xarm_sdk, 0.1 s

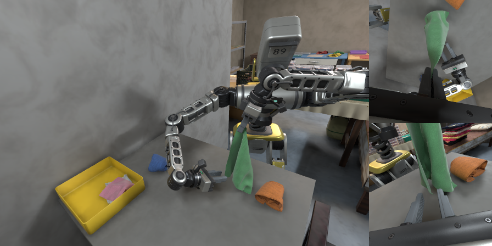R 394 -207 75, -55 76 -34, 81 59 0, 28. L 354 -136 287, -9 -37 -93, 97 -23 0, 2. Base. Camera 982 -187 637, -86 -23 -45, -22 97 -8
right.set_servo_cartesian([394.1, -207.2, 75.0, 180.0, -70.0, 126.2])
right.set_gripper_position(218)
left.set_servo_cartesian([353.8, -136.4, 287.2, -179.8, 22.2, 76.6])
left.set_gripper_position(14)
base.move(0.0, 0.0, 0.0)

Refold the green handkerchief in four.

right.set_servo_cartesian([389.6, -197.1, 71.0, 179.9, -70.0, 126.3])
left.set_servo_cartesian([353.8, -136.4, 287.2, -179.8, 22.3, 76.6])
left.set_gripper_position(30)
